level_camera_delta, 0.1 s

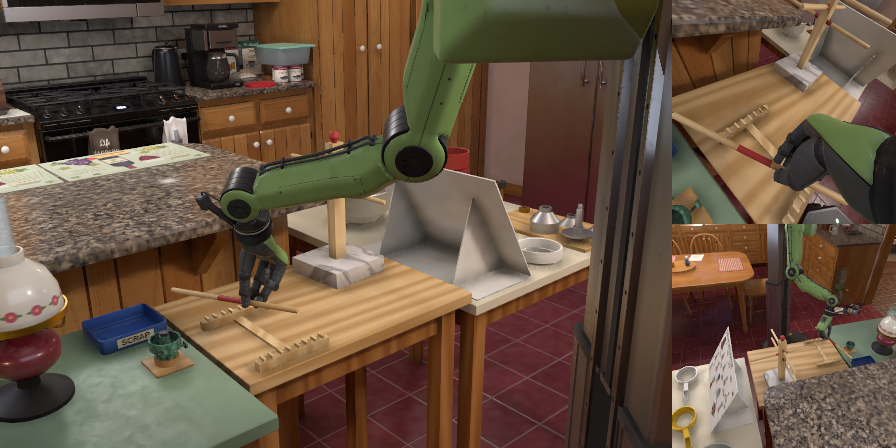R -166 503 1089, -28 95 -15, 52 28 81, 5, tips 15 36 124, 24 56 126, 7 56 125, -10 38 58. Base. Camera 602, -1 32 95, 100 3 0

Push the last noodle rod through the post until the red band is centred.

R500474519503466488495t501512496i499494498m499495499r500500500 B500500500
